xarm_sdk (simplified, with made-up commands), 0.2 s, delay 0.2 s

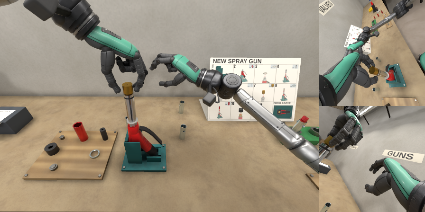R 648 3 1010, 41 76 -49, 25 43 87, 45, tips 15 17 124, 23 77 125, 6 77 125, -10 40 66, -22 39 59. L 512 82 1039, 1 1 -100, -30 95 0, 31, tips 15 -24 124, 23 -70 125, 6 -70 125, -10 -40 66, -21 -39 59. Base. Head 0 22. Camera 202 0 1207, 80 0 -59, 0 -100 0
right.set_servo_cartesian([647.5, 3.4, 1010.4, 119.6, -0.8, 151.1])
right.set_gripper_position(400)
right.move_thumb(15.2, 16.8, 123.9)
right.move_index(23.4, 77.1, 125.1)
right.move_middle(6.0, 76.9, 125.0)
right.move_ring(-10.2, 40.0, 65.7)
right.move_little(-21.7, 39.3, 59.4)
left.set_servo_cartesian([511.5, 82.3, 1039.3, 179.7, 0.4, -162.7])
left.set_gripper_position(276)
left.move_thumb(15.1, -24.0, 124.4)
left.move_index(23.5, -69.9, 125.3)
left.move_middle(5.8, -70.4, 125.2)
left.move_ring(-9.8, -40.0, 65.7)
left.move_little(-21.5, -39.1, 59.5)
base.move(0.0, 0.0, 0.0)
head.move(0.0, 22.3)

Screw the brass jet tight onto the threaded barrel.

right.set_servo_cartesian([647.5, 2.9, 1011.2, 119.5, -0.7, 151.1])
right.set_gripper_position(403)
right.move_thumb(15.3, 16.5, 124.0)
right.move_index(23.8, 77.0, 125.2)
right.move_middle(6.0, 77.3, 125.1)
right.move_ring(-10.3, 40.0, 66.3)
right.move_little(-20.7, 38.8, 59.6)
left.set_servo_cartesian([509.7, 81.4, 1041.5, 180.3, 0.4, -114.6])
left.set_gripper_position(274)
left.move_thumb(14.4, -24.0, 124.4)
left.move_middle(5.8, -70.4, 125.3)
left.move_ring(-9.9, -40.1, 65.3)
left.move_little(-21.3, -39.1, 59.5)
base.move(0.1, 0.0, 0.0)
